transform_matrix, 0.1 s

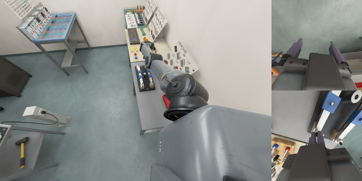R 220 -850 942, 0 -1 -100, 59 81 0, 9. L 579 275 968, 0 0 -100, 0 -100 0, 94. Base. Head -77 60. Camera 175 -65 1673, 11 -49 -87, -98 -22 0
right matrix: -0.809 0.587 0.000 0.220 0.587 0.809 -0.006 -0.850 -0.004 -0.005 -1.000 0.942; gripper: 0.009
left matrix: 1.000 0.000 0.000 0.579 0.000 -1.000 0.000 0.275 0.000 0.000 -1.000 0.968; gripper: 0.094
base: 0.000 0.000 0.000
head: -1.350 1.050

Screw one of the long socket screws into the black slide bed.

right matrix: -0.761 0.649 0.000 0.220 0.649 0.761 -0.006 -0.850 -0.004 -0.005 -1.000 0.942; gripper: 0.000
left matrix: 1.000 0.000 0.000 0.579 0.000 -1.000 0.000 0.275 0.000 0.000 -1.000 0.969
head: -1.349 1.051
